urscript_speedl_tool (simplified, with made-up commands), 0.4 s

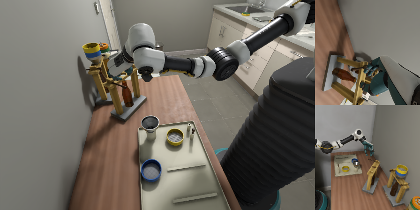R -154 320 528, -4 73 68, -95 17 -25, 26, tips 15 26 125, 24 67 126, 6 68 125, -10 40 66, -21 39 59. Base. Camera 619, -2 69 72, 100 3 0

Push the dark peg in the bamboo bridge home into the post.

speedl(in_tool([-0.013, 0.024, 0.014, 0.01, 0.43, 0.56]), a=5)
rq_move(185)
set_thumb([0.000, 0.000, 0.000])
set_index([0.000, 0.000, 0.000])
set_middle([0.000, 0.000, 0.000])
set_ring([0.000, 0.000, 0.000])
set_little([0.000, 0.000, 0.000])
set_base([0.000, 0.000, 0.000])
